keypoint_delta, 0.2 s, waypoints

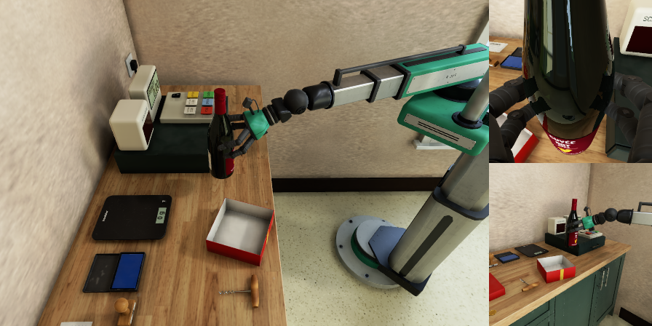R -62 589 690, -88 42 -23, -26 0 97, 72, tips 18 -45 147, 18 43 146, -18 44 146, -18 -45 146. Camera 811, 1 70 71, 100 -1 0

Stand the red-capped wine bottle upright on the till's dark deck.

R501495501496502514504502486t500526495i500462491m500462491r500539491
